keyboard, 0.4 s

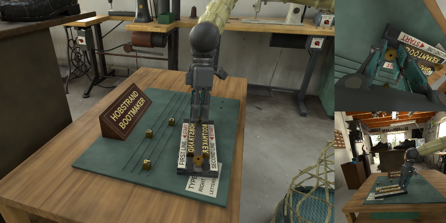R 98 372 618, -4 96 -29, 3 -29 -96, 24. Base. Camera 432, 0 50 86, 100 0 0

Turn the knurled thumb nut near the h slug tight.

> k2 e42 l13 x3
